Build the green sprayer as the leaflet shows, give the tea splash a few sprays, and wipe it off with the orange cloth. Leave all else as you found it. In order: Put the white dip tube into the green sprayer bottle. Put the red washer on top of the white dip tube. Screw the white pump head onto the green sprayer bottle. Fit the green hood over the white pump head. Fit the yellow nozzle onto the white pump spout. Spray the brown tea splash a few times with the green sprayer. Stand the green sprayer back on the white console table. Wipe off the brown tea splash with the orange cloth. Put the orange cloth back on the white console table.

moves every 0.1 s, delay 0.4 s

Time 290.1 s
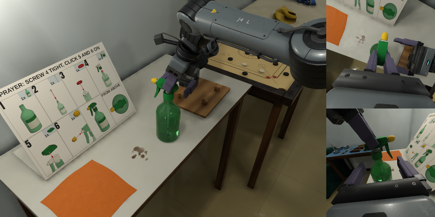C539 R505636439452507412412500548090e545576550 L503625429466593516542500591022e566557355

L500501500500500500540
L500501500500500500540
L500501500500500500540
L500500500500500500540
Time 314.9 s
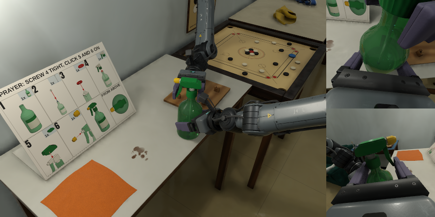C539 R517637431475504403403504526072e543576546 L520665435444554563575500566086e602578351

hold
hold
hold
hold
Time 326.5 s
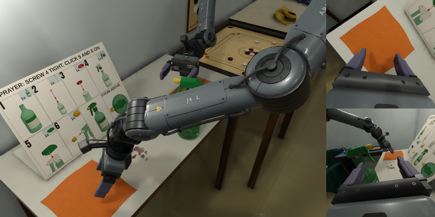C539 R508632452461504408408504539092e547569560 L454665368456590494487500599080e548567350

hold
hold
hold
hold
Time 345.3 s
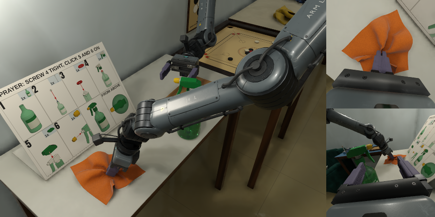C539 R508632452461504408408504540092e547569560 L456676382456590501501500600002e547572358

L501500500
hold
hold
hold
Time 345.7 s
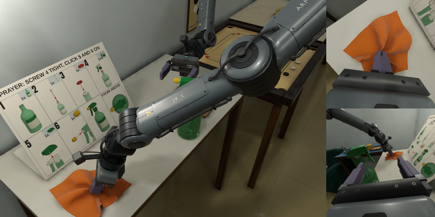C539 R508632452461504408408504540092e547569560 L448675367456590495487500599002e540569364

hold
hold
hold
hold
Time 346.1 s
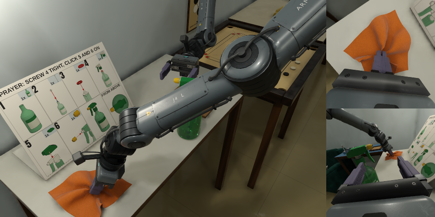C539 R508632452461504408408504539092e547569560 L448675367456590494487500599002e540569364

hold
hold
hold
hold
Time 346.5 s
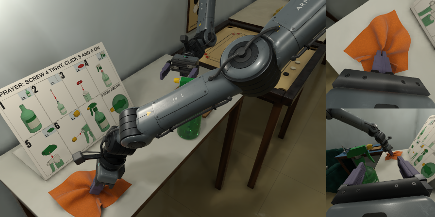C539 R508632452461504408408504539092e547569560 L448675367456590494487500599002e540569364

hold
hold
hold
hold
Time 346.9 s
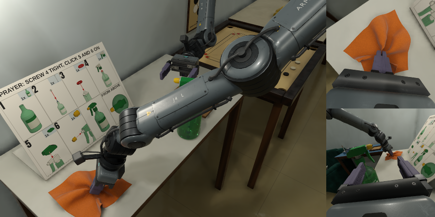C539 R508632452461504408408504539092e547569560 L448675367456590494487500599002e540569364

hold
hold
hold
hold
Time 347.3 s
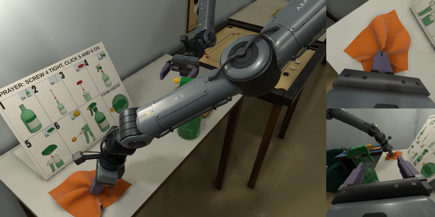C539 R508632452461504408408504539092e547569560 L448675367456590494487500599002e540569364

hold
hold
hold
hold
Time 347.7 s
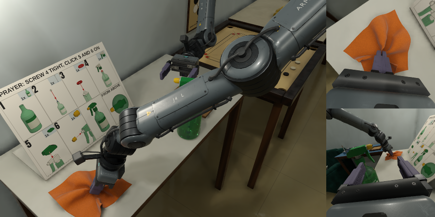C539 R508632452461504408408504539092e547569560 L448675367456590494487500599002e540569364

hold
hold
hold
hold
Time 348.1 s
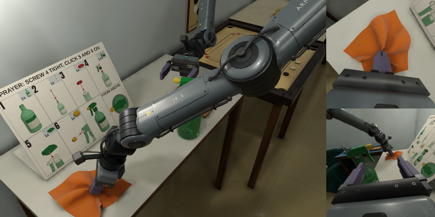C539 R508632452461504408408504539092e547569560 L448675367456590494487500599002e540569364

hold
hold
hold
hold
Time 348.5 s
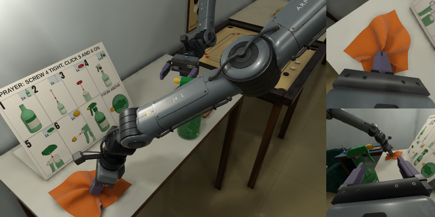C539 R508632452461504408408504539092e547569560 L448675367456590494487500599002e540569364

hold
hold
hold
hold
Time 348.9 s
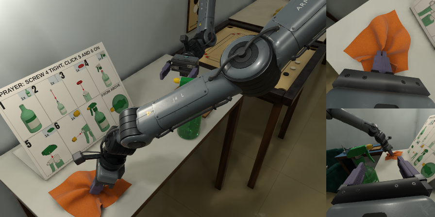C539 R508632452461504408408504539092e547569560 L448675367456590494487500599002e540569364

hold
hold
hold
hold
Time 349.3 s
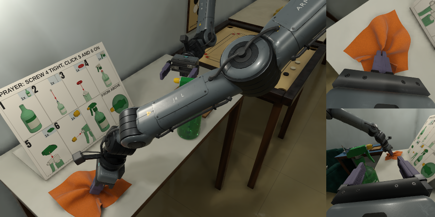C539 R508632452461504408408504539092e547569560 L448675367456590494487500599002e540569364

hold
hold
hold
hold
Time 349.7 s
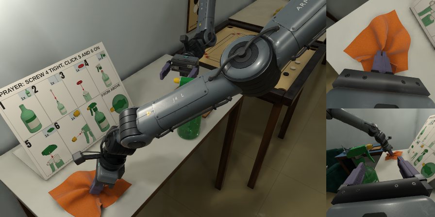C539 R508632452461504408408504539092e547569560 L448675367456590494487500599002e540569364

hold
hold
hold
hold
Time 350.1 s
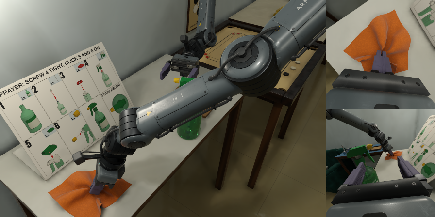C539 R508632452461504408408504539092e547569560 L448675367456590494487500599002e540569364

hold
hold
hold
hold
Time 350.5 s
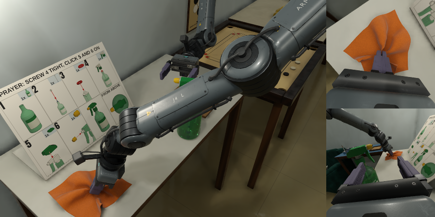C539 R508632452461504408408504539092e547569560 L448675367456590494487500599002e540569364

hold
hold
hold
hold
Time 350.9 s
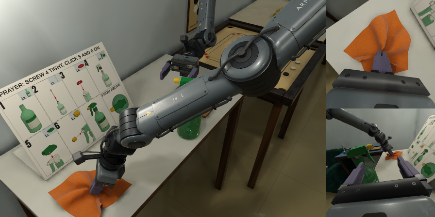C539 R508632452461504408408504539092e547569560 L448675367456590494487500599002e540569364

hold
hold
hold
hold
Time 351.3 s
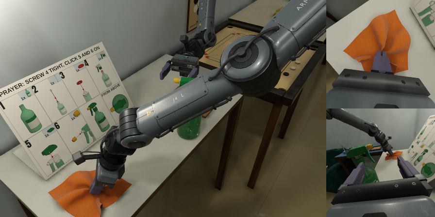C539 R508632452461504408408504539092e547569560 L448675367456590494487500599002e540569364

hold
hold
hold
hold
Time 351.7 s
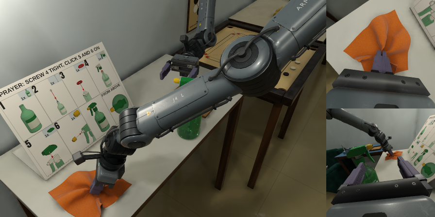C539 R508632452461504408408504539092e547569560 L448675367456590494487500599002e540569364

hold
hold
hold
hold
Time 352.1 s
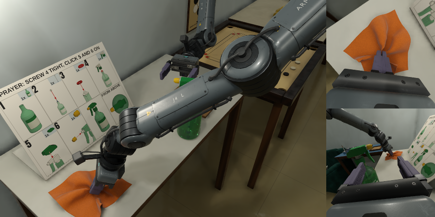C539 R508632452461504408408504539092e547569560 L448675367456590494487500599002e540569364

hold
hold
hold
hold
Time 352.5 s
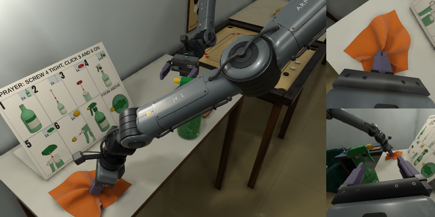C539 R508632452461504408408504539092e547569560 L448675367456590494487500599002e540569364

hold
hold
hold
hold
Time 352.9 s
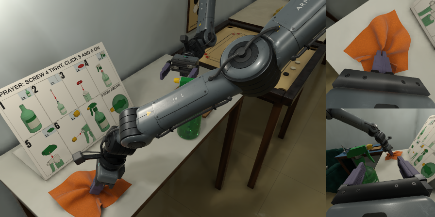C539 R508632452461504408408504539092e547569560 L448675367456590494487500599002e540569364

hold
hold
hold
hold
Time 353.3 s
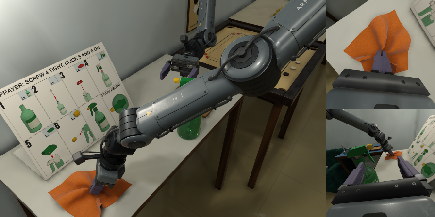C539 R508632452461504408408504539092e547569560 L448675367456590494487500599002e540569364

hold
L500500500500500500540
L500500500500500500540
L500500500500500500540
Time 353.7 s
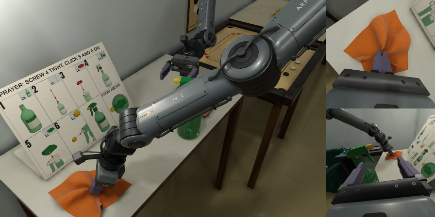C539 R508632452461504408408504539092e547569560 L448675367456590494487500599002e540569364

L500500500500500500540
L500500500500500500540
L500500500500500500539
hold
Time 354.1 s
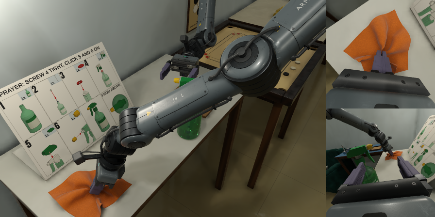C539 R508632452461504408408504539092e547569560 L448675367456590494487500599002e540569364

hold
hold
hold
hold
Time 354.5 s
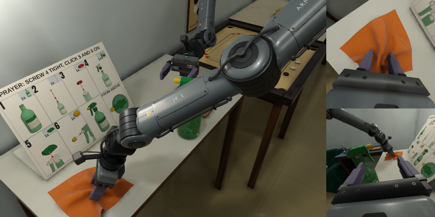C539 R508632452461504408408504539092e547569560 L448675367456590494487500599057e540569364

hold
hold
hold
hold
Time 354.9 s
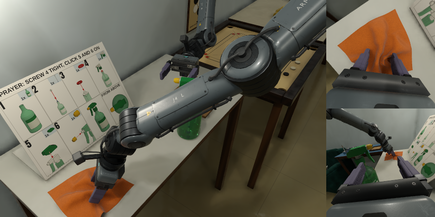C539 R508632452461504408408504539092e547569560 L448675367456590494487500599060e540569364

hold
hold
hold
hold
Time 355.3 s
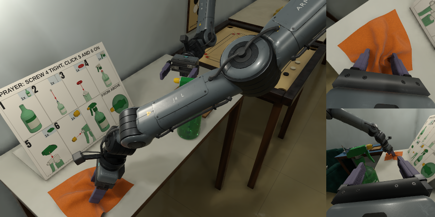C539 R508632452461504408408504539092e547569560 L448675367456590494487500599060e540569364

hold
hold
hold
hold
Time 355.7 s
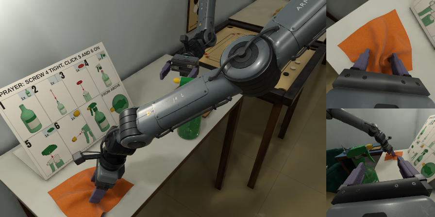C539 R508632452461504408408504539092e547569560 L448675367456590494487500599060e540569364

hold
hold
hold
hold
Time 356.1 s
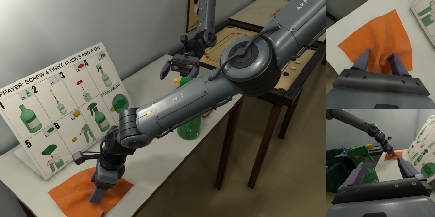C539 R508632452461504408408504539092e547569560 L448675367456590494487500599060e540569364

hold
hold
hold
hold
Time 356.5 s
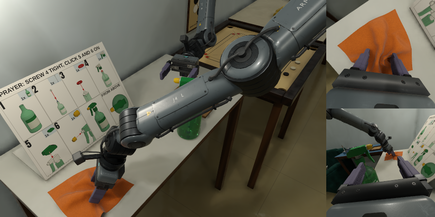C539 R508632452461504408408504539092e547569560 L448675367456590494487500599060e540569364

hold
hold
hold
hold
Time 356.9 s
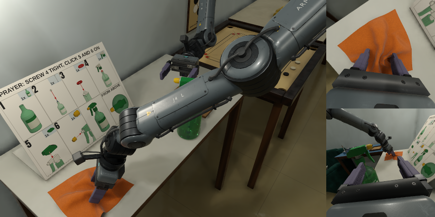C539 R508632452461504408408504539092e547569560 L448675367456590494487500599060e540569364

hold
hold
hold
hold
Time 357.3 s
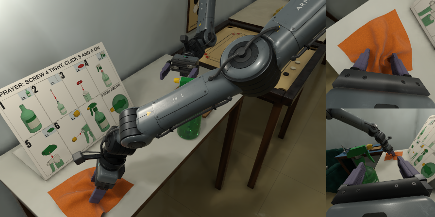C539 R508632452461504408408504539092e547569560 L448675367456590494487500599060e540569364

hold
hold
hold
hold
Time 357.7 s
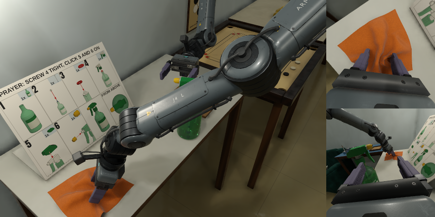C539 R508632452461504408408504539092e547569560 L448675367456590494487500599060e540569364

hold
hold
hold
hold
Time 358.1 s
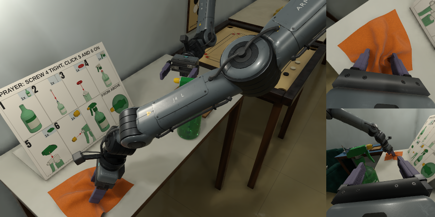C539 R508632452461504408408504539092e547569560 L448675367456590494487500599060e540569364

hold
hold
hold
L500495500
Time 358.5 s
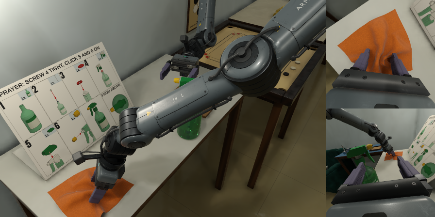C539 R508632452461504408408504539092e547569560 L448675367456590494487500599060e540569364

L500480500
L503468500
L510464500
L517466502
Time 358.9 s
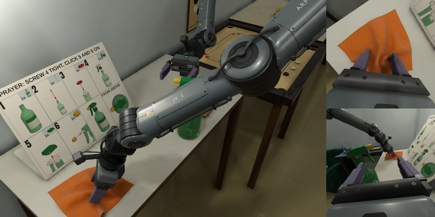C539 R508632452461504408408504539092e547569560 L448675367456590494487500599060e540569364

L522468504e523494468
L524468505
L524468504
L519473503
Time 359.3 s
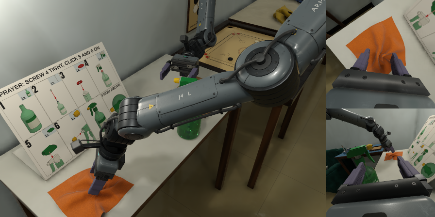C539 R508632452461504408408504539092e547569560 L450663367456589494487501599060e546566351

L510487502
hold
hold
hold
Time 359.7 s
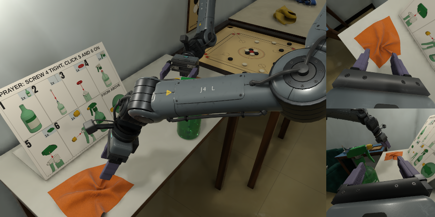C539 R508632452461504408408504539092e547569560 L461647369456589494487501599060e557562336

L500500500
hold
hold
hold
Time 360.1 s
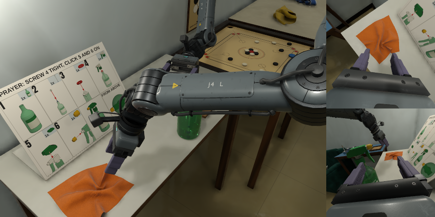C539 R508632452461504408408504539092e547569560 L463645369456590494487500599060e557561335

hold
hold
hold
hold
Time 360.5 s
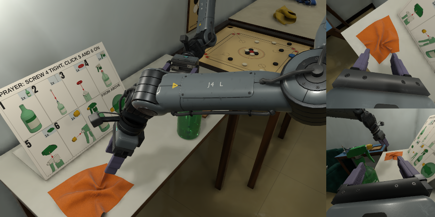C539 R508632452461504408408504539092e547569560 L463645369456590494487500599060e557561335

hold
hold
hold
hold
